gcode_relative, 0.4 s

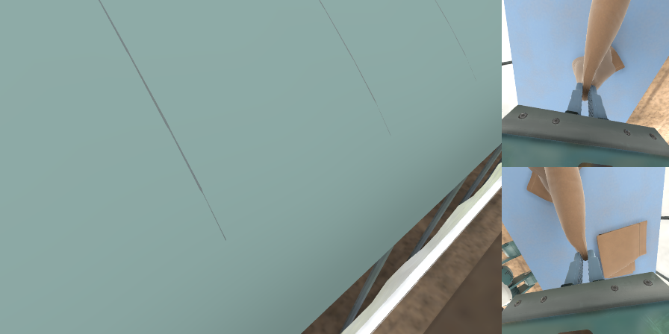R 476 155 302, 14 5 -99, 99 -2 14, 11. L 478 386 305, 14 0 -99, -99 1 -14, 12. Base. Camera 1295 -661 1065, -57 49 -66, 64 77 2

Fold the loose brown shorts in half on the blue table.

T1 G91 G1 X0.0 Y0.1 Z1.6 A0.0 B0.0 C0.0 S8.4
T2 G91 G1 X0.2 Y0.1 Z1.3 A0.0 B0.0 C0.0 S8.2
